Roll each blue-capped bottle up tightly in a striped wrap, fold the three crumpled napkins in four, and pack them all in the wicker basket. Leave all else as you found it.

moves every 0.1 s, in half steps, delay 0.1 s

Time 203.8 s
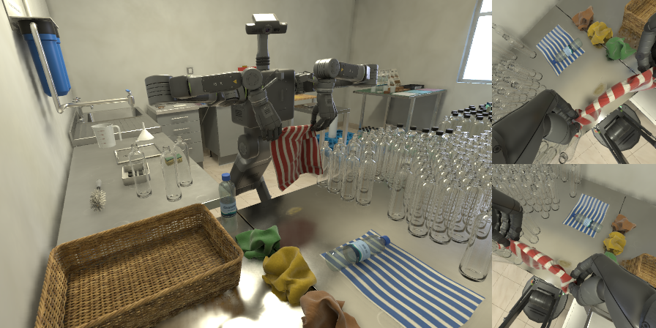C522 R521567487504580560547552429000t516548620i522560625m504557624r487554622l473556610e428522474 L564567504472584547468446578000t514459622i520448626m503450626r487453622l472451609e631524551

R503528495496500501500 L505538497498500498500
R507536484492502500500 L509540486493500495500
R510538480489504498500 L511538482489498494500
R510538480487504496500 L510538480489498494500
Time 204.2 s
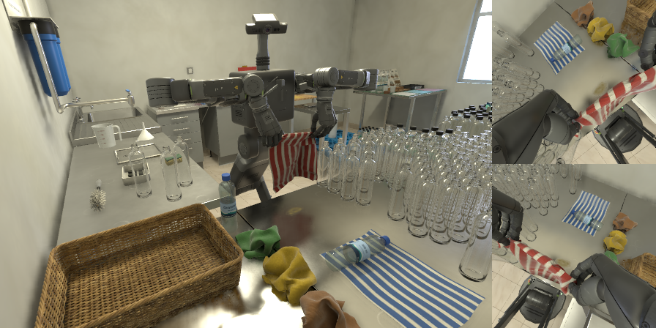C522 R522573485504581558547550427000t516548620i522560625m504557624r487554622l473556610e429524474 L565575503473585545467448579000t514459622i520448626m503450626r487453622l472451609e631528552

R511538482487504496500 L510536480489498494500
R509538482487504496500 L512538479488500492500
R510538480487504496500 L512536479488500492500
R510538478487504496500e507502496 L510536480489500494500
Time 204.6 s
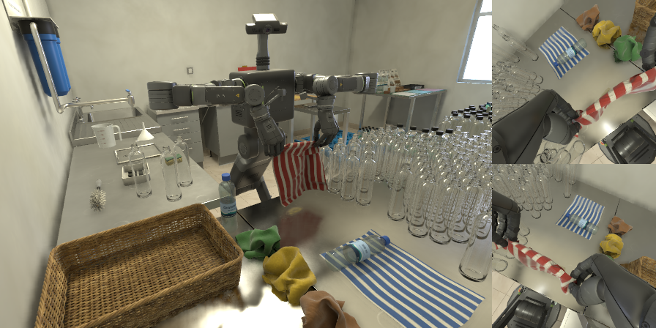C522 R524582481507586551546543422000t516548620i522560625m504557624r487554622l473556610e430526473 L567583498477589538465455582000t514459622i520448626m503450626r487453622l472451609e631532551

R510538478487504496500 L510536480487498495500e500510500
R510536478487504496500 L510536480487498495500
R510536478487504498500 L512534477489500494500
R512536477487504498500 L512536477489500494500
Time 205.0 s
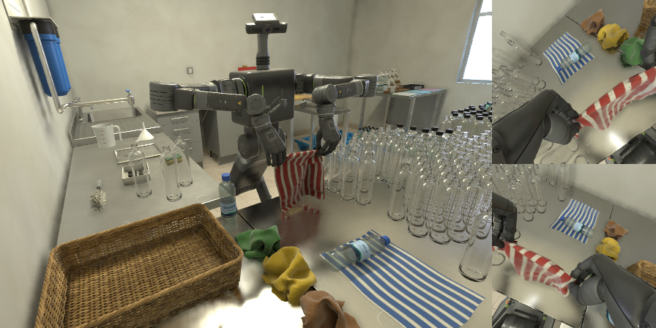C522 R526590475510589544545535418000t516548620i522560625m504557624r487554622l473556610e431526472 L569591493480593531462464585000t514459623i520448626m503450626r487453622l472451609e631534551

R511534475487504496500 L511536475489500494500
R511534475489504496500 L511536475489500494500
R511534475489504496500 L513534475489500494500
R511532475487504496500 L513532475489500494500
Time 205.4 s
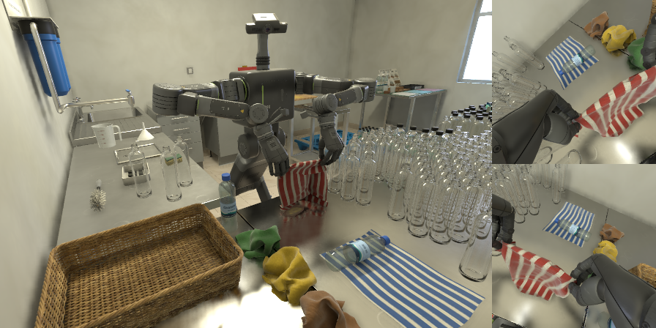C522 R528597469513592536543528414000t516548620i522560625m504557624r487554622l473556610e433528470 L572599487484596524461471588000t514459623i520448626m503450626r487453622l472451609e630538550

R513532473487504496500 L513534475489500494500
R513532473487504496500 L513532473489500494500
R513532473489504496500 L513534473489500494500
R511532471489504496500 L512532471489500494500
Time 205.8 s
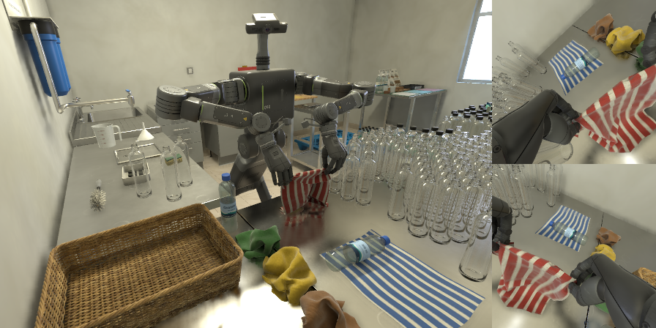C522 R531605463516595528542519411000t516548620i522560625m504557624r487554622l473556610e437531468 L575606481488598517461479590000t514459623i520448626m503450626r487453622l472451609e629542549

R512532471489504498500 L513532473489500494500
R512530471487504498500 L513530473489500494500e493514493
R514528471487502496500 L514528471489500494500e490514492
R513528473489502496500 L514528471489500496500e488516490
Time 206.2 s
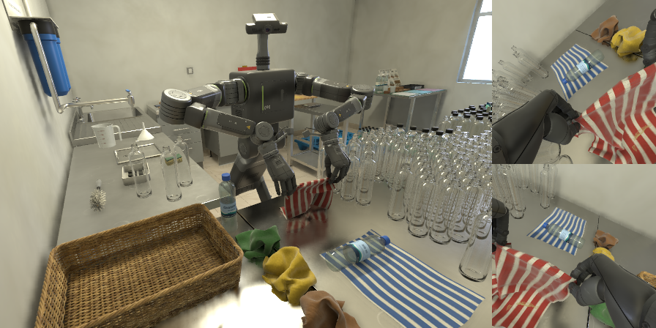C522 R533612456518596521540512409000t516548620i522560625m504557624r487554622l473556610e440534466 L577613474492599510460488591000t514459623i520448626m503450626r487453622l472451609e627546548

R511524473489502496500 L511524473489500496500
R510520480491502498500 L508520480491500496500
R506510489 L506510489
R504502497
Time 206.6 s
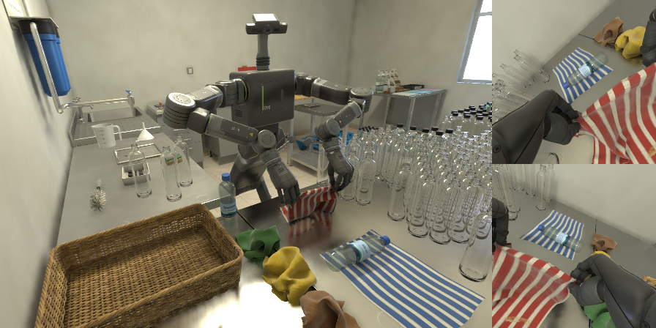C522 R536617451520597515539506408000t516548620i522560625m504557624r487554622l473556610e443538465 L579618469495600504460494591000t514459623i520448626m503450626r487453622l472451609e625549547

L501498504
hold
hold
hold
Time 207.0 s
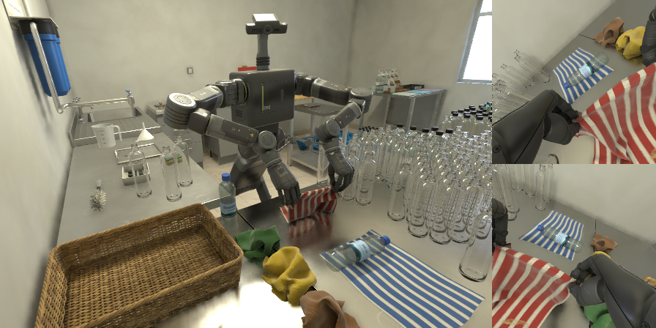C522 R536617451520597514539505408000t516548620i522560625m504557624r487554622l473556610e443538465 L580618468495600504460495591000t514459623i520448626m503450626r487453622l472451609e625550547

hold
R503508493498502498500 L505508493498500498500
R505520485495502497500 L507516482495500497500
R509532476493502497500e517516494 L511526473495502495500
R512536469493500495500e523518493 L512530467495502495500
R514538467493500495500e521520494 L513532465495502495500
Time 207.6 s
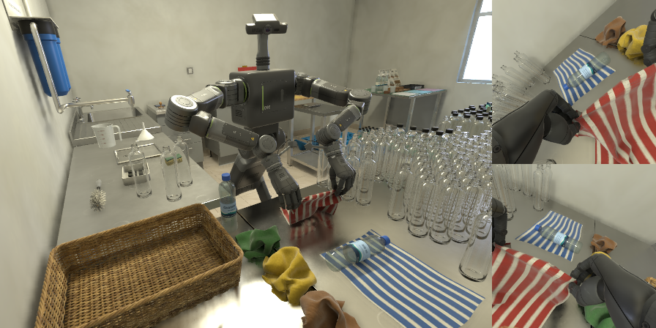C522 R537621448522597512538503408000t516548620i522560625m504557624r487554622l473556610e445540464 L581621465497600502460497592000t514459623i520448626m503450626r487453622l472451609e623552545

R512538467493502495500e519522494 L512534467495502497500
R511534465491502496500 L514528467495502495500
R511534465491500496500 L514528467495504495500
R513534465491500496500 L514528467493502497500
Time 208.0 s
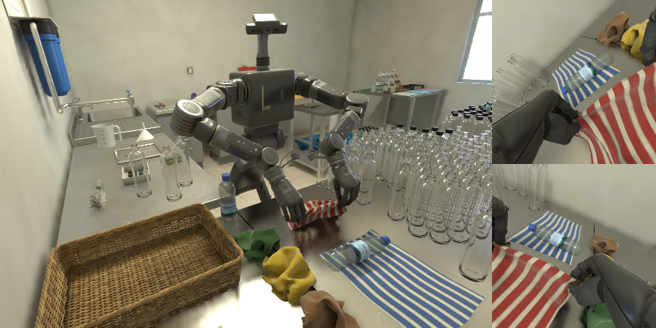C522 R540629440525597507537497407000t516548620i522560625m504557624r487554622l473556610e450544463 L583628457500600499461501592000t514459622i520448626m503450626r487453622l472451609e619556543

R515534464491500496500 L516530466493502497500
R515534462491500496500 L516528466
R515532462491500496500 L516528466496502499500
R512526467493498497500 L514522471496502499500e473510487
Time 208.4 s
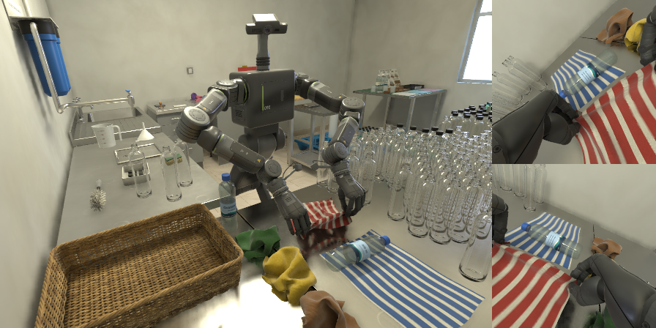C522 R543636432528596502538491408000t516548620i522560625m504557624r487554622l473556610e454550463 L586635450502600496463504593000t514459622i520448626m503450626r487453622l472451609e614560540

R511520471493498497500 L512518477496502499500
L508508488
R502502498
hold
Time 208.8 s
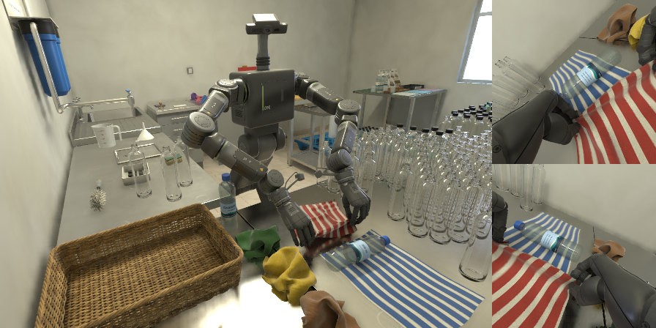C522 R545641426529596499539487409000t516548620i522560625m504557624r487554622l473556610e457554463 L589639445502600494464506593000t514459622i520448626m503450626r487453622l472451609e609562538

hold
R500498502 L500498502
hold
hold
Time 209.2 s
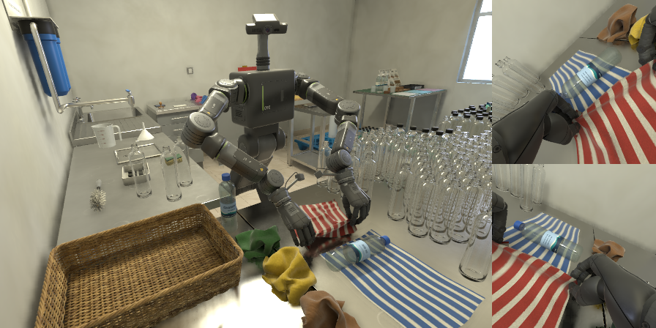C522 R545641426529596498538486409000t516548620i522560625m504557624r487554622l473556610e457554463 L589639445502600494464507593000t514459622i520448626m503450626r487453622l472451609e609562538

hold
R496498509500500502500 L498500511
R493500514501500504500 L495502517
R490504520501500506500 L495506524502500502500
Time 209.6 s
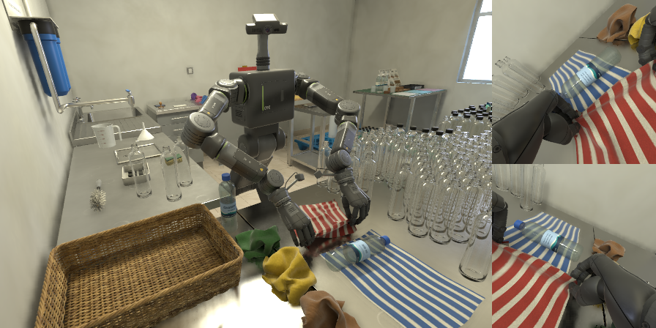C522 R544641427529596498539487409000t516548620i522560625m504557624r487554622l473556610e457554463 L588639445502600494464507593000t514459622i520448626m503450626r487453622l472451609e609562538

R488504523502500508500 L493506526
R485506526504500509500e502490498 L491508528502500502500
R484504524504500507500e500490498 L491508528502500502500
R488504521502500508500i498484494e502492498 L495508526
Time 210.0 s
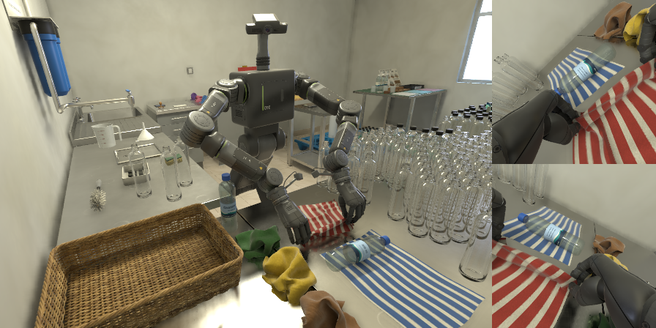C522 R541643431523597500539491408000t516548620i522560625m504557624r487554622l473556610e456553463 L586641450502600495464505593000t514459622i520448626m503450626r487453622l472451609e612563540

R489504518501500506500 L496506521502500500500t504477490
Rt501507497i499490496m500499499r500504500l499504500 Lt503486494i500511495m502502497r500495500l499494501
R497500505t500489502i500501499m500507500r500511500l500506500 L502500508t502503500i501493500m501489500r500488500l499485502
Rt499477504i500509500m500512501r500509500l499513500 Lt501516502i500485500m501485500r499480500l500478501
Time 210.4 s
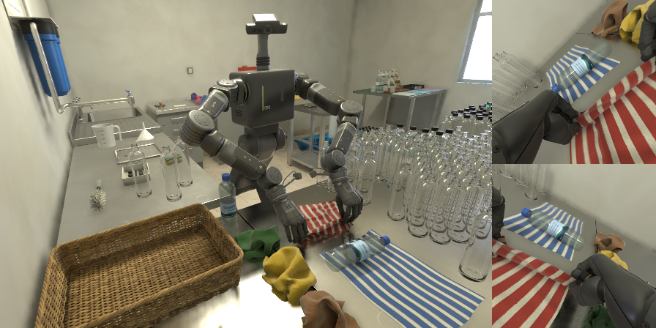C522 R540644433521598501540493408000t516548620i521560625m504558624r487556622l472558610e456552462 L586642453502600496464504593000t515459622i522447626m504449626r487450622l472448609e613564542

R498498502t499475504i499511500m500512501r500512500l500511500 Lt500519502i499485500m500482500r500486500l501484500
Rt499484502m500507501 L498496500i499488500r501492499l502493499
Rt500494500i500503500m500502500l500504499 Lt500505500i500495499m500495499r501495500l501497499
Rt500499500 Lm500499500
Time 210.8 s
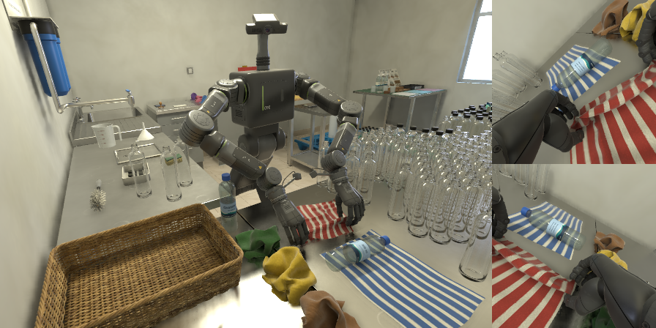C522 R540644433521598501539493408032t515524624i521570625m504570625r487570622l472570610e456552462 L586642453502600496464504593031t515476624i521431626m504430625r487433621l473430610e613564542

Rl500502500
Lr500499500
R500496502t500499500i500501500m500502500r500502500l500502500 L501496504t500501500i500499500m500499500r500498500l500498500
R500486502 L501488504
R500476502500500502500t500497500i500503500m500503500r500503500l500503500 L501478504t500503500i500497500m500497500r500497500l500497500
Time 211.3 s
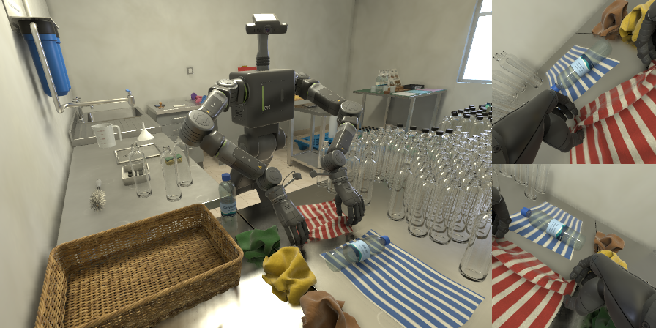C522 R540644433521598501540493408033t515523624i521571625m504571625r487572622l472573609e456552462 L586642453502600496464504593032t515477624i521430625m504430625r487429622l473427609e613564542

R500466502i500503500m500503500 L499470504i500498500m500498500
R501462504t500497500r500502500l500502500 L499466504t500503500i500497500m500497500r500497500l500497500
R501458504t500496500i500503500m500503500r500503500l500503500 L499462504e509474496
R501458504t500497500 L501460504t500503500i500497500m500497500r500497500l500497500
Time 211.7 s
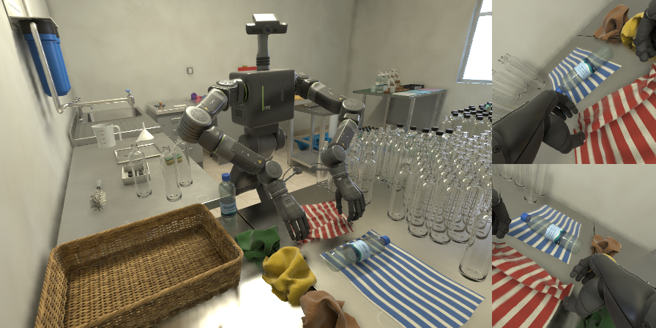C522 R540637433520598501540493408040t515520624i521574625m504574625r487574622l472576609e455549462 L585637454502600496464504593038t515480624i521427625m504426625r487426622l473424609e615561542

R500458502498500502500t500496500i500504500m500504500r500504500l500504500 L501462504
R502460502t500498500i500502500m500502500r500502500 L501464504t500503500i500497500m500497500r500498500l500498500
R502464502t500496500i500504500m500504500r500504500l500504500e498478498 L499468504
R501470504e498480498 L499472504i500499500m500499500r500499500l500499500
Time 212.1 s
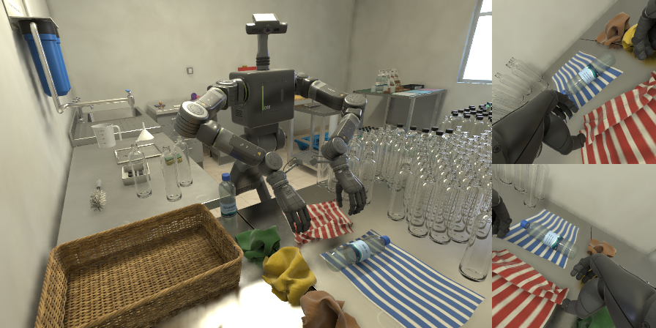C522 R540630433519598501540493408047t515516624i521577625m504578625r487578622l472581609e453545462 L585629454502600496464504593044t515482624i521423625m504423625r487423622l472421609e617557542

R498482502 L498482502
hold
hold
hold
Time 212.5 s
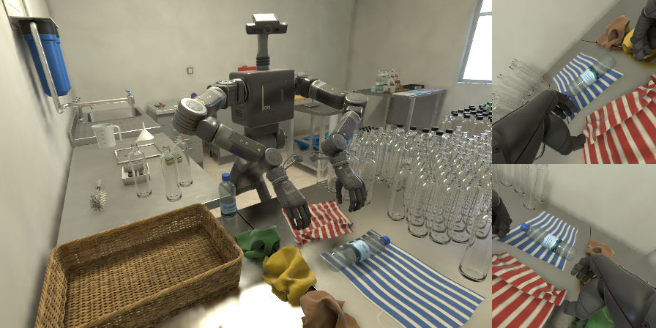C522 R540627433519598501540493408052t514513624i521580625m504581625r487581622l472583609e452542462 L585627454502600496464504593045t515483624i521423625m504423625r487423622l472421609e618555542

R501496506 L501480506500500502500
R500494510500502502500 L500458510502500502500
R499492515 L501438514502498502500
R500492518498502502500 L499432516e517456503
R500494520498502502500 L502426518502498502500
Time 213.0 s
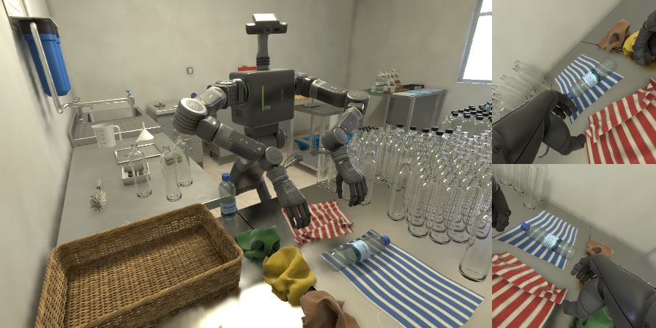C522 R539626435518598501539494408052t514513624i521580625m504581625r487581622l472583609e452542462 L585620455501600497464503593046t515483624i521423625m504423625r487423622l472421609e621551543

R503494524501502504500 L504426520504498501500
R503496526501502504500 L504426520
R504494530501502504500 L504426520
R503496534499504504500 L508426521
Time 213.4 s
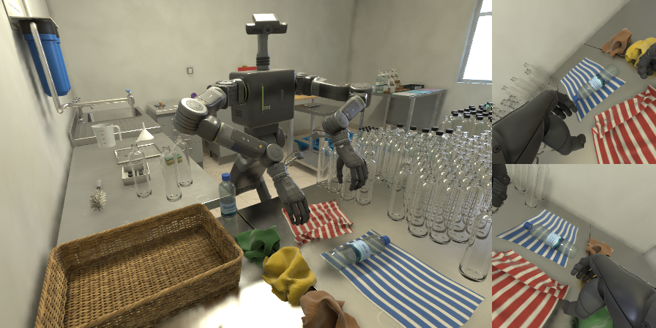C522 R540626439516599501538494408052t514513624i521580625m504581625r487581622l472583609e453542462 L585606459500600499462501593046t515483624i521423625m504423625r487423622l472421609e624543544

R506498538499504504500 L511428522e517456515
R508500539499504504500 L513430526e518456517
R511500543501504504500 L515430525e521458522
R514500548501506504500e531508494 L520432527e520464520
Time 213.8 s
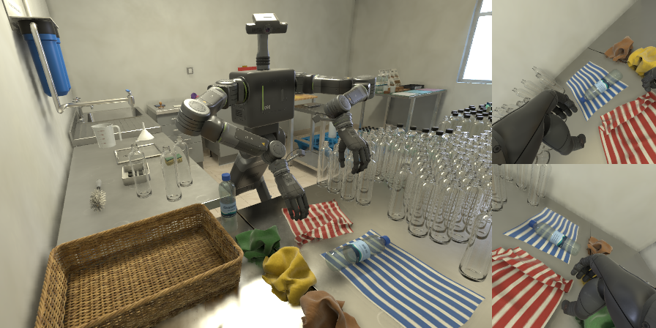C522 R540625445513599500535495407052t514513624i521580625m504581625r487581622l472583609e455543461 L587592463500600499462501593046t515483624i521423625m504423625r487423622l472421609e628534548

R517498552499506504500e537506492 L522432526e519464525
R519498553499506504500e544506493 L526432527
R522504557499506506500 L528436529
R526502560499506506500 L529436531
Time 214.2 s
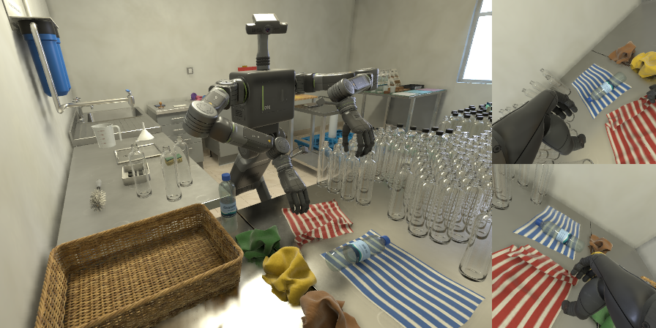C522 R543626455511599499532496405052t514513624i521580625m504581625r487581622l472583609e461545460 L592579467500600499462501593046t515483624i521423625m504423625r487423622l472421609e633527553

R530504565499506506500 L529440531
R533506565499508506500 L528446529
R539510563499510506500e584526503 L528452527
R542518559497510507500e592530510 L526462525
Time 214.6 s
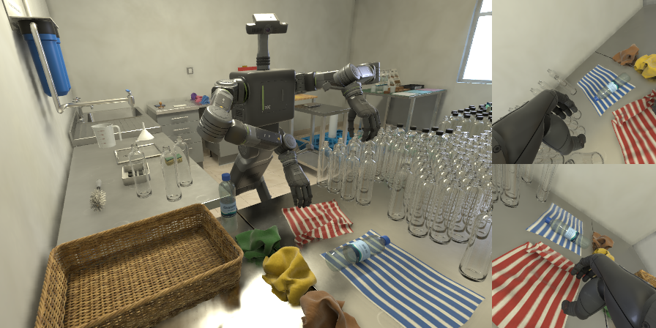C522 R549627467506600498527496404052t514513624i521580625m504581625r487581622l472583609e474549459 L597567473500600499462501593046t515483624i521423625m504423625r487423622l472421609e637522560

R542524557497510507500e587534515 L523468524
R538522547499508506500e571534518 L518476519
R530518539499506504500e557526517 L513482514
R517510523498504502500 L508490509
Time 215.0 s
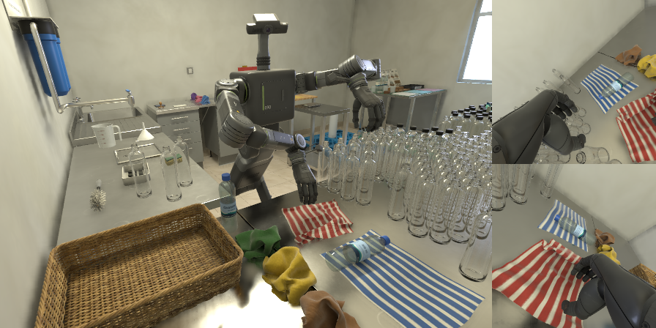C522 R557631478502600497521496402052t514513624i521580625m504581625r487581622l472583609e490556462 L602560477500600499462501593046t515483624i521423625m504423625r487423622l472421609e639519565

R506504509
hold
L496498501
hold
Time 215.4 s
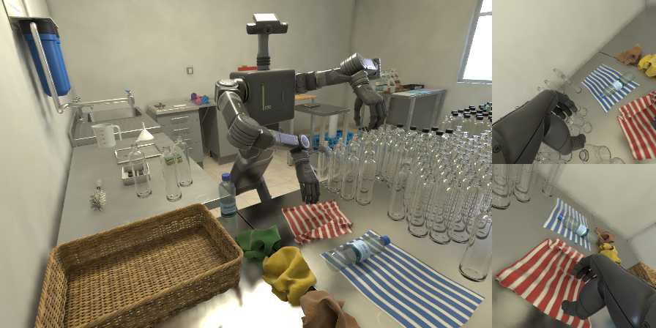C522 R559633481501600496519496402052t514513624i521580625m504581625r487581622l472583609e495558464 L604559478500600499462501593046t515483624i521423625m504423625r487423622l472421609e640519567

hold
hold
R498498500
L496498501
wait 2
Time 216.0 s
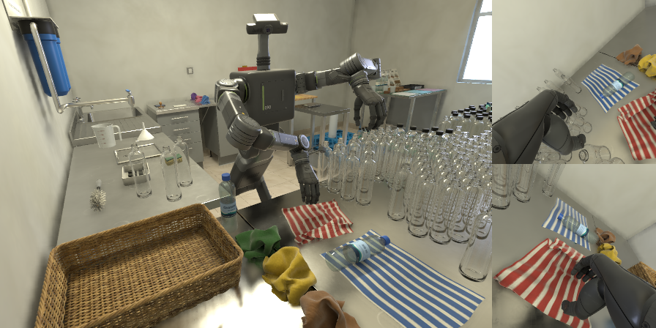C522 R559633480501600496519496402052t514513624i521580625m504581625r487581622l472583609e495558463 L603559478500600499462501593046t515483624i521423625m504423625r487423622l472421609e640519566

hold
R500506502
R500516502
R502526502
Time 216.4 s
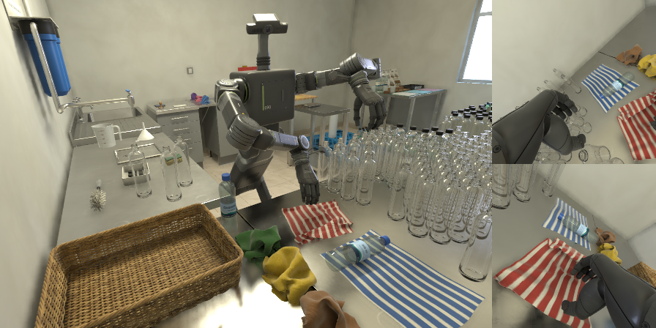C522 R559634480501600496519496402052t514513624i521580625m504581625r487581622l472583609e495558464 L603559478500600499462501593046t515483624i521423625m504423625r487423622l472421609e640519566

R504530501
R504532501
R502530502
R502526502
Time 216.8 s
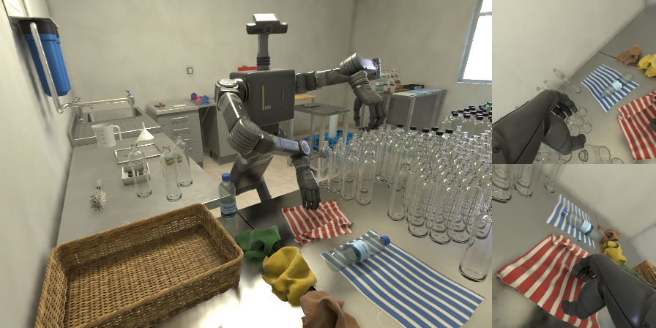C522 R560640480500600496519496402052t514513624i521580625m504581625r487581622l472583609e496562465 L603559478500600499462501593046t515483624i521423625m504423625r487423622l472421609e640519566

R501524504e507510505
R500522502e507508505
R498520502e505508505
R495512503500498500500
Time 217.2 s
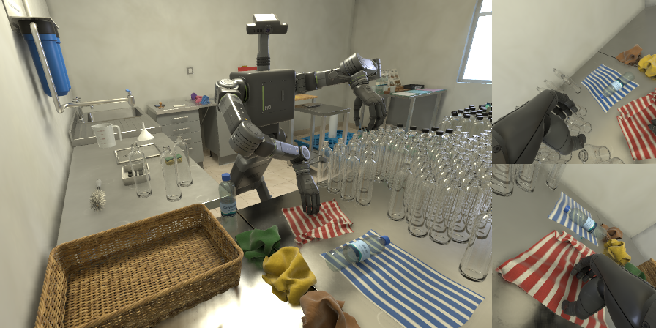C522 R561646481500600496519496402052t514513624i521580625m504581625r487581622l472583609e497564466 L603559478500600499462500593046t515483624i521423625m504423625r487423622l472421609e640519566

R487506507500494500500 L498498502
R478506513500492500500t501500500
R475504515500490500500t500499500
R473504518500490500500
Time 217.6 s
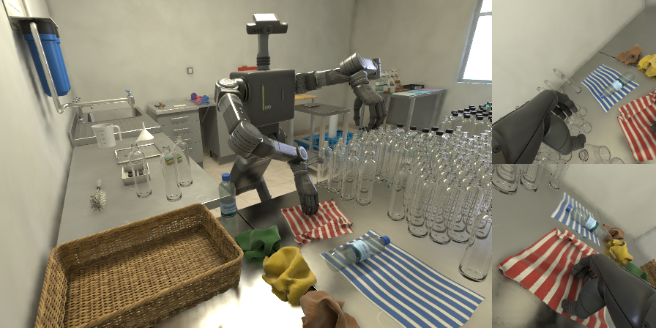C522 R559646482501600497523496403050t516515624i521580625m504581625r487581622l472583609e496565466 L603559478500600499462501593046t515483624i521423625m504423625r487423622l472421609e640519566

R473504518500490500500t499497500
R473504520500490500500
R475504519498490500500t499497501
R475504519498492500500t499497501
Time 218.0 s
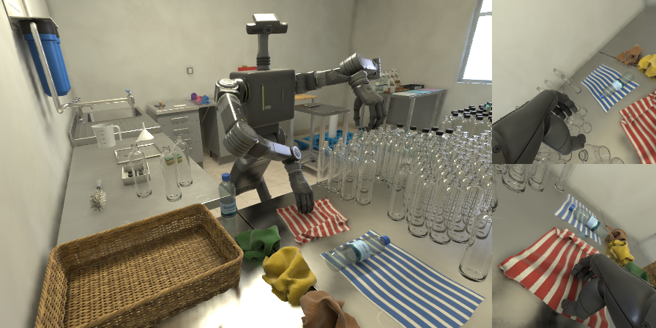C522 R554646485502600497530497405051t516515624i521580625m504581625r487581622l472583609e492564465 L603559478500600499462501593046t515483624i521423625m504423625r487423622l472421609e640519566

R476504521498492502500t499497501e494502499
R476506521500492502500e494500499
R475506519500492500500t499496500e494500499
R476506521498492500500
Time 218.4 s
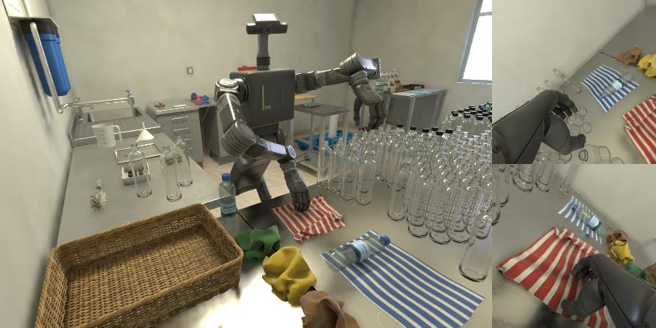C522 R551646489501600497535497406051t515514625i521580625m504581625r487581622l472583609e490564465 L603559478500600499462501593046t515483624i521423625m504423625r487423622l472421609e640519566

R476506521498492500500t498496500
R478506523498492500500
R478506523498494500500
R480506522498494500500
